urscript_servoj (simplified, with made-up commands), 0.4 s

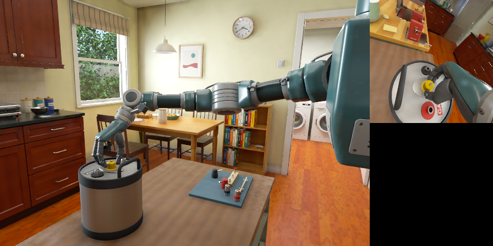R joints 75 14 -70 38 101 -67 -48, 697 -13 1034, -13 7 -99, 42 91 1, 28, tips 15 25 125, 23 69 125, 7 68 125, -10 40 66, -21 39 59. Torso joints 827. Base. Camera 147 521 1310, 46 -87 -19, -88 -47 2
servoj([1.3015, 0.2448, -1.2217, 0.6706, 1.7643, -1.1662, -0.8328])
rq_move(181)
set_thumb([0.015, 0.025, 0.125])
set_index([0.023, 0.069, 0.125])
set_middle([0.007, 0.068, 0.125])
set_ring([-0.010, 0.040, 0.066])
set_little([-0.021, 0.039, 0.059])
set_torso([0.827])
set_base([0.000, 0.000, 0.0000])

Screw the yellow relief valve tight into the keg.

servoj([1.3036, 0.2442, -1.2235, 0.6707, 1.7627, -1.1728, -0.8404])
rq_move(200)
set_thumb([0.015, 0.030, 0.124])
set_index([0.023, 0.063, 0.125])
set_middle([0.006, 0.065, 0.125])
set_ring([-0.010, 0.041, 0.066])
set_base([0.000, 0.000, -0.0002])
